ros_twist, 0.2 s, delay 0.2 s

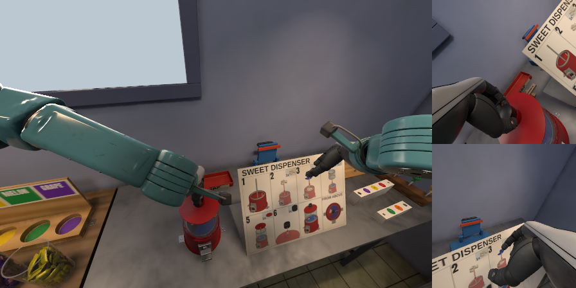R 449 -270 312, 29 29 -91, 70 -72 0, 29, tips 16 17 124, 15 78 126, 7 44 74. L 415 52 232, 0 0 -100, -100 1 0, 23, tips 19 -28 124, 21 -68 125, 4 -65 125. Base. Camera 157 0 598, 82 0 -58, 0 -100 0

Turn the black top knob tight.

right_twist: {linear: {x: 0.000, y: 0.000, z: 0.000}, angular: {x: 0.00, y: 0.00, z: 0.00}}
right_gripper: {position: 0.029}
right_thumb: {thumb_x: 0.000, thumb_y: 0.000, thumb_z: 0.000}
right_index: {index_x: 0.000, index_y: 0.000, index_z: 0.000}
right_middle: {middle_x: 0.000, middle_y: 0.000, middle_z: 0.000}
left_twist: {linear: {x: 0.000, y: 0.005, z: -0.004}, angular: {x: 0.00, y: 0.03, z: -1.65}}
left_gripper: {position: 0.006}
left_thumb: {thumb_x: -0.003, thumb_y: -0.023, thumb_z: -0.013}
left_index: {index_x: 0.001, index_y: 0.021, index_z: -0.007}
left_middle: {middle_x: -0.003, middle_y: 0.010, middle_z: -0.001}
cmd_vel: {linear: {x: 0.000, y: 0.000}, angular: {z: 0.00}}
